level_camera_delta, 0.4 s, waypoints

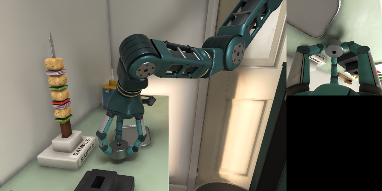R -64 248 345, -18 98 -9, 22 -5 -98, 44, tips 0 -30 152, 26 15 152, -26 15 152. Camera 294, 0 30 95, 100 0 0

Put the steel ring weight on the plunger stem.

R448402620500494500485t500530486i464480477m538478475
